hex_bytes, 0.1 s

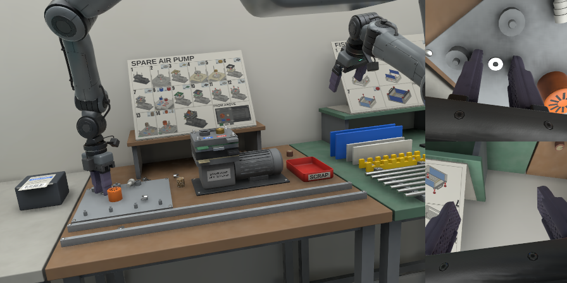R 429 133 1179, -2 79 61, -91 23 -34, 94. L -381 391 1047, 0 100 0, 82 0 -58, 33. Base. Camera 1268, -2 24 97, 100 9 0

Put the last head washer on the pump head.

800800800800800800000800800800800800800D4F800800800
